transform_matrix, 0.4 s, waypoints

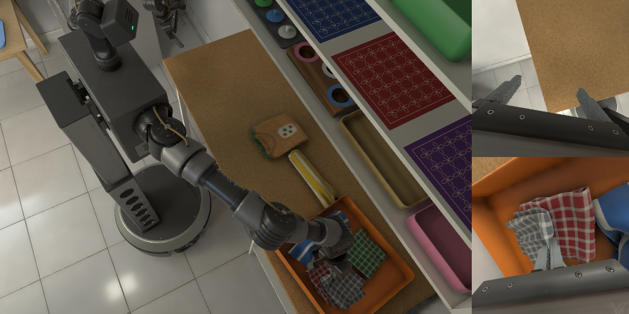R 350 -831 881, 0 -37 -93, 0 93 -37, 3. L 443 341 995, 39 -16 -90, -59 -80 -11, 110. Base. Camera -63 -752 2175, 27 35 -90, 82 -57 2
right matrix: -1.000 0.002 0.003 0.350 0.001 0.928 -0.374 -0.831 -0.004 -0.374 -0.928 0.881; gripper: 0.003
left matrix: 0.708 -0.587 0.393 0.443 -0.575 -0.802 -0.162 0.341 0.411 -0.111 -0.905 0.995; gripper: 0.110
base: 0.000 0.000 0.000

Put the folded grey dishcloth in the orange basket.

right matrix: -1.000 0.003 0.002 0.350 0.002 0.924 -0.383 -0.831 -0.003 -0.383 -0.924 0.881; gripper: 0.022
left matrix: 0.708 -0.587 0.393 0.443 -0.575 -0.802 -0.163 0.342 0.411 -0.111 -0.905 0.995
